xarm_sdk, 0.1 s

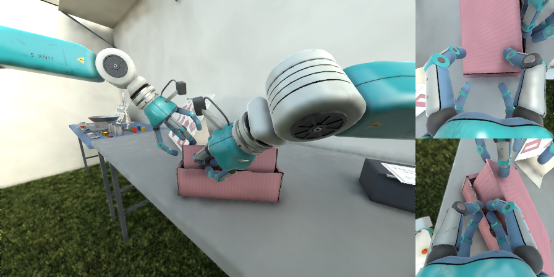R 449 65 99, 55 56 -62, 59 -79 -18, 13, tips 0 -13 123, 13 0 123, 0 13 123, -13 0 123. L 522 139 131, 31 -57 -76, -80 -59 12, 79, tips 0 45 123, 46 0 123, 0 -47 123, -47 0 123. Base. Head 10 14. Camera 170 17 227, 95 17 -25, 18 -98 0
right.set_servo_cartesian([449.4, 65.3, 98.8, -163.5, -49.9, 24.2])
right.set_gripper_position(87)
right.move_thumb(0.0, -13.0, 123.5)
right.move_index(12.9, 0.0, 123.1)
right.move_middle(0.0, 13.3, 122.9)
right.move_ring(-13.1, 0.0, 122.8)
left.set_servo_cartesian([521.8, 139.5, 131.1, 171.0, -39.7, -47.9])
left.set_gripper_position(530)
left.move_thumb(0.0, 45.4, 123.2)
left.move_index(46.4, 0.0, 123.5)
left.move_middle(0.0, -46.5, 123.3)
left.move_ring(-46.7, 0.0, 123.4)
base.move(0.0, 0.0, 0.0)
head.move(10.2, 14.4)

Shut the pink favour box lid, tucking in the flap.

right.set_servo_cartesian([444.9, 61.4, 102.3, -163.2, -50.0, 23.9])
right.set_gripper_position(181)
right.move_thumb(0.0, -20.5, 123.5)
right.move_index(20.4, 0.0, 123.1)
right.move_middle(0.0, 25.3, 124.4)
right.move_ring(-20.6, 0.0, 122.8)
left.set_servo_cartesian([520.5, 139.5, 129.6, 171.3, -39.4, -47.4])
left.set_gripper_position(558)
left.move_thumb(0.0, 49.4, 123.3)
left.move_index(46.7, 0.0, 123.5)
left.move_middle(0.0, -46.9, 123.3)
left.move_ring(-47.4, 0.0, 124.2)
base.move(-0.1, 0.0, 0.0)
